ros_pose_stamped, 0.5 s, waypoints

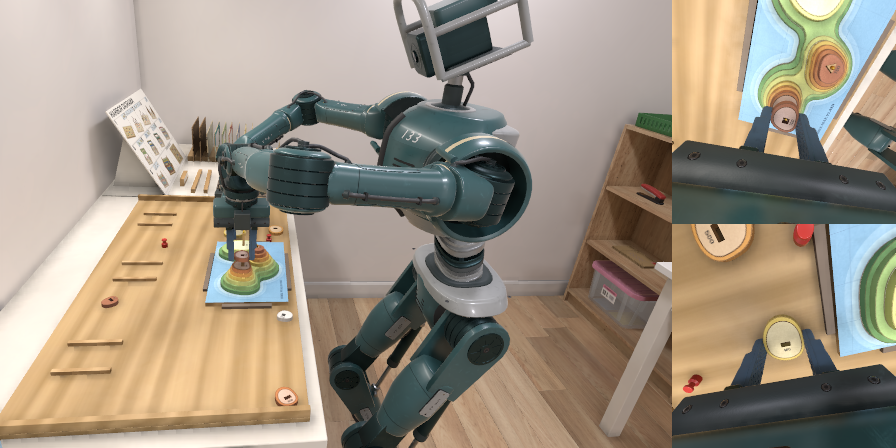R 475 -249 21, 0 0 -100, 4 100 0, 47. L 441 17 97, 0 0 -100, -100 -8 0, 32. Base. Camera 404 874 574, -17 -89 -42, -99 14 9
right_pose: {position: {x: 0.4753, y: -0.2486, z: 0.0211}, orientation: {x: -0.021, y: -1.000, z: -0.002, w: 0.000}}
right_gripper: {position: 0.0472}
left_pose: {position: {x: 0.4414, y: 0.0171, z: 0.0966}, orientation: {x: -0.734, y: 0.679, z: 0.000, w: 0.002}}
left_gripper: {position: 0.0320}
base: {forward: 0.0000, left: 0.0000, turn_left: 0.000}

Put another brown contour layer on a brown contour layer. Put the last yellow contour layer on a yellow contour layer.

right_pose: {position: {x: 0.4753, y: -0.2488, z: 0.0201}, orientation: {x: -0.022, y: -1.000, z: -0.001, w: 0.000}}
right_gripper: {position: 0.0351}
left_pose: {position: {x: 0.4412, y: 0.0171, z: 0.0875}, orientation: {x: -0.734, y: 0.679, z: 0.000, w: 0.003}}
left_gripper: {position: 0.0207}
base: {forward: 0.0000, left: 0.0001, turn_left: 0.000}
